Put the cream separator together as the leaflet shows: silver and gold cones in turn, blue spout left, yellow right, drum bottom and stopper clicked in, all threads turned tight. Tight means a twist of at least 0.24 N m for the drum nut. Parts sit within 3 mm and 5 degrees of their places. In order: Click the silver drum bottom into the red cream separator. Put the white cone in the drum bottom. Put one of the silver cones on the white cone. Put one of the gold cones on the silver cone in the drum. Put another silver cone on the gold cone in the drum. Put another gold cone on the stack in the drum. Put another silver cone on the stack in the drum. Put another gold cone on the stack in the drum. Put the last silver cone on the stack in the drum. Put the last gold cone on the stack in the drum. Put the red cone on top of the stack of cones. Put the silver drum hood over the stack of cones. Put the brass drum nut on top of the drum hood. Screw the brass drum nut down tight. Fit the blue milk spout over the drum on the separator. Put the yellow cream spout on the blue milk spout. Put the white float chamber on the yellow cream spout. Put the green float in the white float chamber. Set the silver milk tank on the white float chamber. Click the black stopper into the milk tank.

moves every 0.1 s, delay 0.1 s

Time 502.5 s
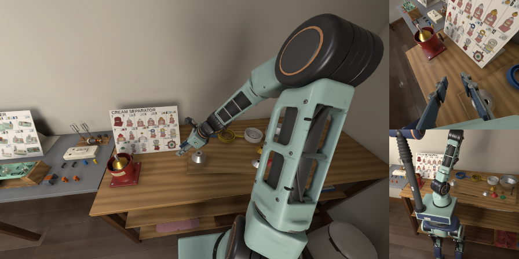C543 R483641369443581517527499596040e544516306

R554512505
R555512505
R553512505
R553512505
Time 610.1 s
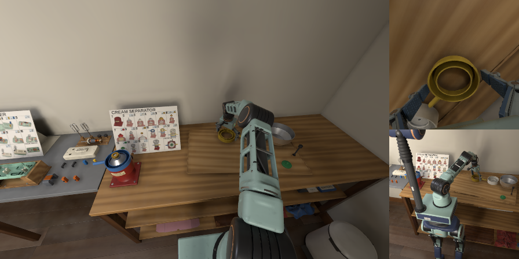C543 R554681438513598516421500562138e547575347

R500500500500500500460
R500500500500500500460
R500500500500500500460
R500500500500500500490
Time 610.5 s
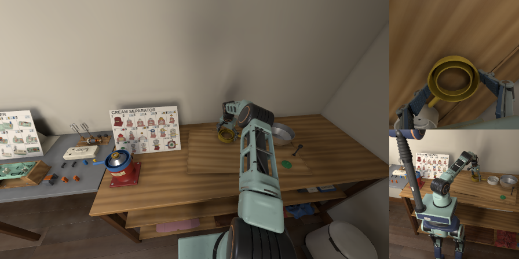C543 R554681438513598516421500562124e547575347

R500500500500500500490
R500500500500500500490
hold
hold
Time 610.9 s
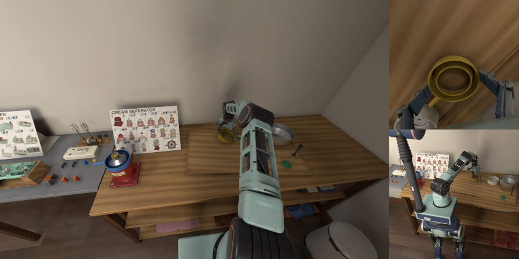C543 R554681438513598516421500562124e547575347

hold
hold
R499489499
R496476498
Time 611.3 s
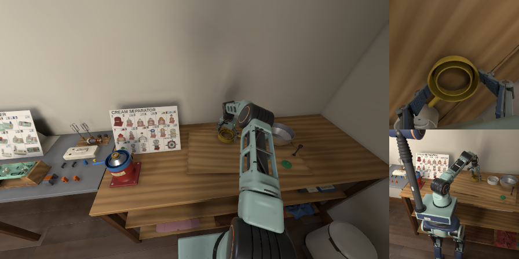C543 R554680437513598516421500562124e547573346

R488462495
R479457490500499500500
R470459486
R464465483499499500500
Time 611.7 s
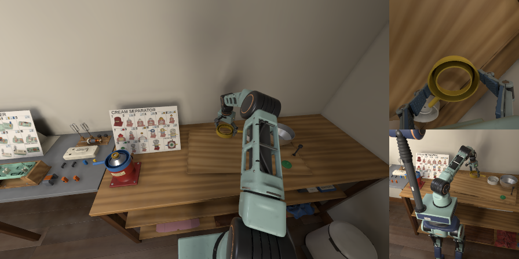C543 R546663434513598518421499561124e544557342

R459472480e487469488
R457476479499499500500
R456480479
R454483479499499501500
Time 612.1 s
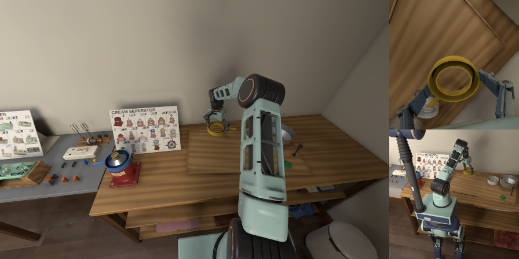C543 R527652425513598518420500560124e537544336

R452486478
R453488477499499500500
R452489477499498500500
R452490477
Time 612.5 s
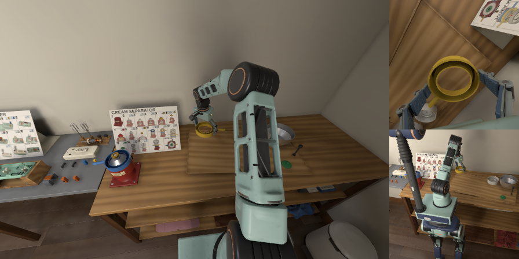C543 R506647415512598517419500559124e527535332

R452490477499499500500e481490491
R453490477500499500500
R452490478500499500500
R452491477
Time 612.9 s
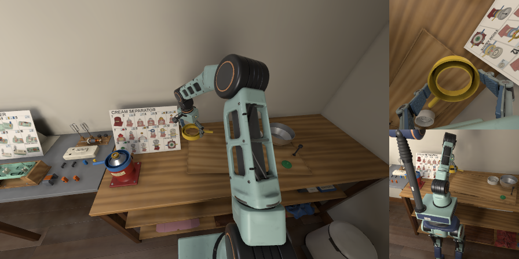C543 R486642405512598518418500558124e518531327

R451490477499498500500
R452490477
R453490478e481498494
R453490478500499500500e481500494
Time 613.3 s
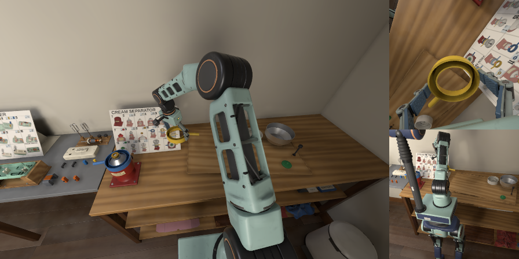C543 R464638395512598517417500556124e508530324

R453490478500498500500
R452490477
R452490478500499501500
R452491478
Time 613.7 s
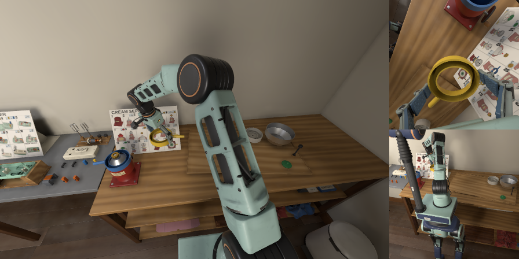C543 R444634385511598517416500555124e498530321

R453491478500498500500
R451491477
R452492477e474512496
R452494477500499500500
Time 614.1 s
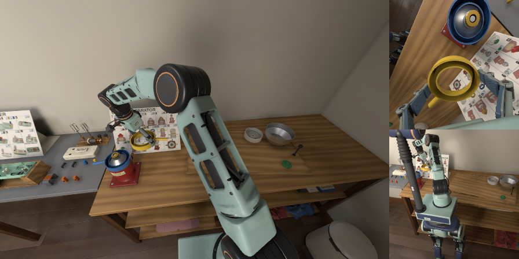C543 R423630374511598517415500553124e486534318

R452495478500498501500
R451497477
R452502478500499500500
R455508479500499500500
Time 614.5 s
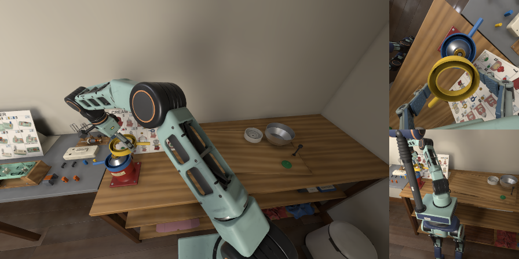C543 R402629365511598517414501552124e472544315

R468514485
R483515492501499501500
R493510498
hold
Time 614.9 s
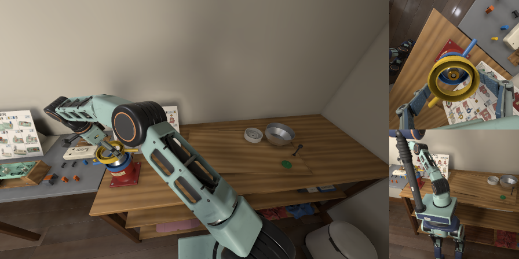C543 R392634360511598518414500551124e464551313

hold
hold
R504509502
R506519504
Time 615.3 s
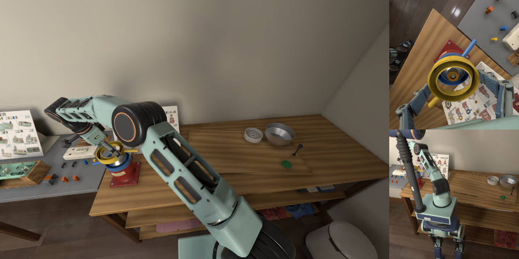C543 R393636360510598518414500551124e465550313

R505524503
R501522501
R500517499
R500510500
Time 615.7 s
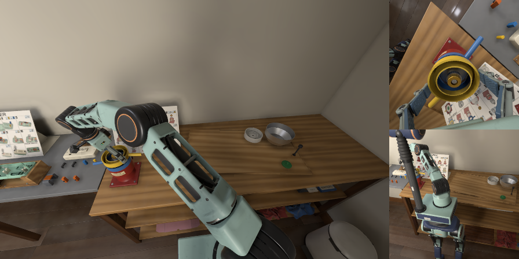C543 R394645361510598518414500551124e464553314

R501504500
hold
R500500500
hold
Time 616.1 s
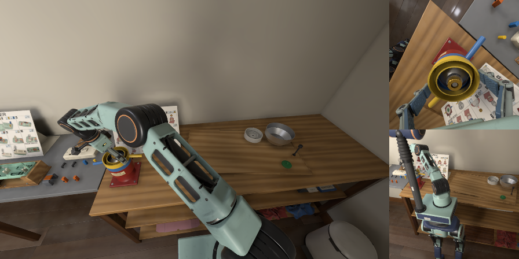C543 R394646361510598518414500551124e464553315

R500501500500500500514
hold
hold
hold
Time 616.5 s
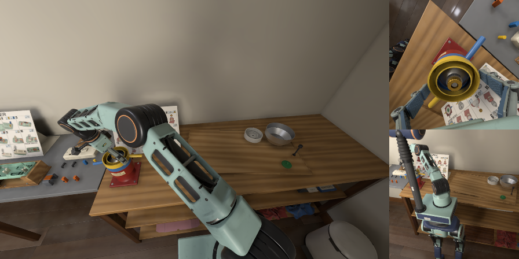C543 R394647361510598518414500551138e464553315

hold
hold
R503488501e505495503
R510477504
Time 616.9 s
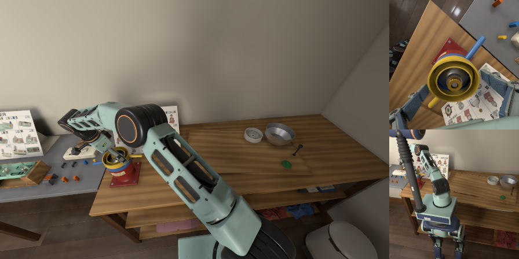C543 R395645361510598518414500551138e465553315

R525473509500502500500
R540478514501503499500
R549486517501503499500
R551494518500503499500
